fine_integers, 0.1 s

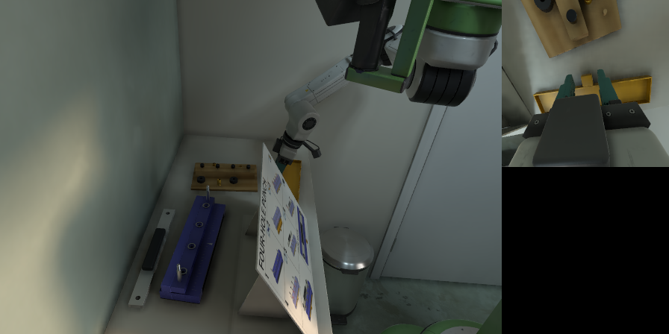R 712 -104 45, 27 11 -96, 37 -93 0, 45. Base. Camera 303 832 769, 39 -72 -57, -86 -51 5
71239,-10386,4467,-29971,-5730,-4467,4503,0,0,0

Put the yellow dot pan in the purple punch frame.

71252,-10390,4133,-29979,-5722,-4475,4503,-4,6,1
